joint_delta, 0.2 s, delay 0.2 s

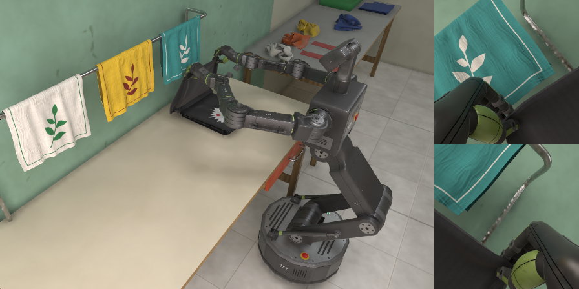R joints 77 24 -66 83 -2 -55 69, 734 -100 1077, 79 1 -61, 61 1 79, 2, tips 14 31 124, 21 48 125, 2 48 126, -13 48 122, -28 49 109. L joints 99 34 -101 84 3 -42 98, 734 125 1080, 79 -11 -60, -60 8 -80, 2, tips 18 -34 125, 22 -52 126, 1 -50 126, -13 -47 122, -28 -49 110. Torso joints 339. Base. Camera -257 1442 1968, 41 -66 -63, -84 -55 3

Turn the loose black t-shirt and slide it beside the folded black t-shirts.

R481523498568512448500498t506536483i498479489m503488493r500499499l500500500 L502528492570524461486498t501461480i496524488m504513492r500500500l500499500 B500500500
